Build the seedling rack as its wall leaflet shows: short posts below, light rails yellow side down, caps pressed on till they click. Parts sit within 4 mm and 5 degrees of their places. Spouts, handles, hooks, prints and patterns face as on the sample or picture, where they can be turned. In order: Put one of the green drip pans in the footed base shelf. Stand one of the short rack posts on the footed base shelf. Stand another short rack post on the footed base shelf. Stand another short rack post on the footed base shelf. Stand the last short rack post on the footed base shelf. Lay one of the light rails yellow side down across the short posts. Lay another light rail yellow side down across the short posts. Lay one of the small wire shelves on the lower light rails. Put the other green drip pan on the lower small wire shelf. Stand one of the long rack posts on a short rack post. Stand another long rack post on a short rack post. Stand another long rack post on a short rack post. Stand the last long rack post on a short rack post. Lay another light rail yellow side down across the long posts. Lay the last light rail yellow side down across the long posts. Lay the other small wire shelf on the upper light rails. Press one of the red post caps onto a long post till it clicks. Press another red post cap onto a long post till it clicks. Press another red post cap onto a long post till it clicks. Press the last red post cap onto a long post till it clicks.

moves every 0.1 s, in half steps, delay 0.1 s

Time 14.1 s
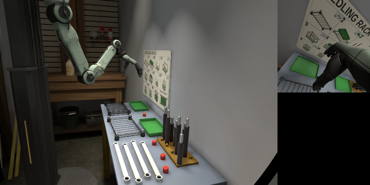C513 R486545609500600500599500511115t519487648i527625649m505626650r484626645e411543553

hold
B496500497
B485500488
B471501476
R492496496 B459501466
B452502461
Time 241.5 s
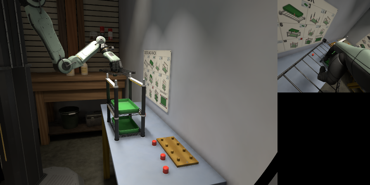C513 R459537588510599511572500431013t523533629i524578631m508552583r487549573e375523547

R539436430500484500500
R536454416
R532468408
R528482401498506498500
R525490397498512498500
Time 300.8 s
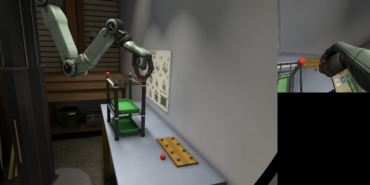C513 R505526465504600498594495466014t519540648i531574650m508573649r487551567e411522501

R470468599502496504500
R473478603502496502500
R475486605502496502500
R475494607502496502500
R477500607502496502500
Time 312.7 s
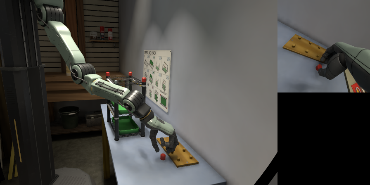C513 R529604430504600500600496502027t520534648i531579649m508580649r487548579e431527476

R500532500t501505499i500497499m500497499r500500499
R500522500t500499500i500498499m500499500r500500501
R500512502t500501500i500499500m500499500
Rt500498501i500501501m500501501r500500501
R500500500t500500501
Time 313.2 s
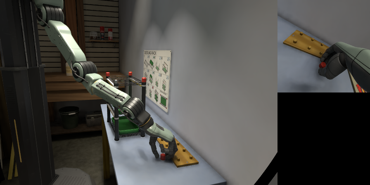C513 R529611431504600500600496502026t519534648i531578650m508579650r487549580e433524474

hold
Rt500501500i500498500m500498500
Rt500505500i500495500m500495500
Rt500506500m500495500
Ri500495500m500495500
Rt500500499i500495500m500499500
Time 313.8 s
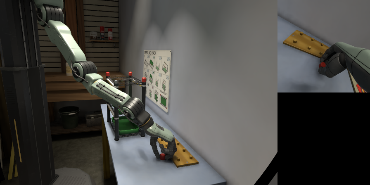C513 R529611430504600500600496502018t520537649i531574650m508575650r487549580e433524474

Rt500501500i500499500
Rt500508498i500498499m500497498r500500499
Rt501514497i499497499m500495498r500500496
Ri499496499
Ri499495498m500494498r500500496
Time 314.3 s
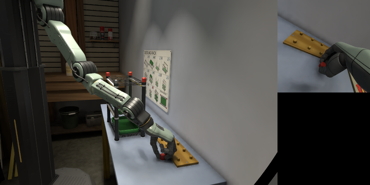C513 R529611430504600500600496502015t520539649i531573650m508574650r487549578e433524474

Ri499494498r500500497
Rr500500497
Rr500500497
R500498500t501512496i499494498r500501497
R500490500m499493497r500501497
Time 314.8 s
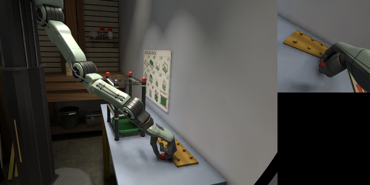C513 R529611430504600500600496502015t520539649i531573650m508574650r487549573e433524474

R500482500r500501497
R500474500t501513496r500501497
R500472502i499494498
R500472500r500501498
R500476500i499493498r500501499
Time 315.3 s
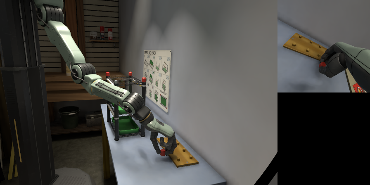C513 R529605431504600500600496502014t520540648i531572650m508573649r487550568e431526476

R498488500500502502500
Rt501514496
R500500500500500500500
hold
R500498500
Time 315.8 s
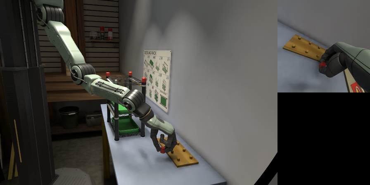C513 R529602431503600500600497501014t520540648i531572650m508573649r487551567e430528476

R500490500e500492500
R500478500e500476500
R500462500e500464500
R500450502e498460502
R500448502e498460502
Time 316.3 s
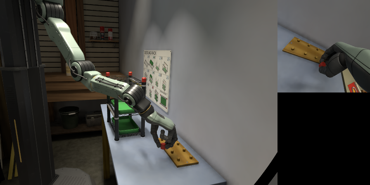C513 R529596430503600500600497501014t520540648i531572650m508573649r487551567e430523476

R500454500e500460500
R500460500e500460498
R500462498e500458498
R500460500e500458500
R500460500e500458500
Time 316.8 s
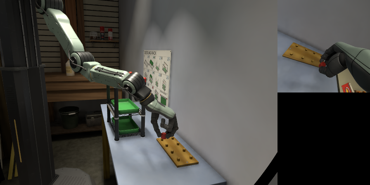C513 R529584430503600500600497501014t520540648i531572650m508573649r487551567e430512477

R500466500e502458500
R500476500e502460498
hold
hold
hold
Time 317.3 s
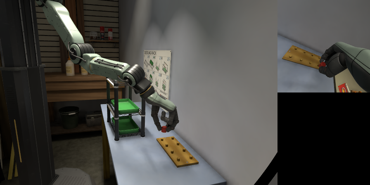C513 R529577430503600500600497501014t520540648i531572650m508573649r487551567e430502476

hold
hold
R492486506500502500500
R483472513500504500500
R473460519500508500500i498492498
R469454523500510500500
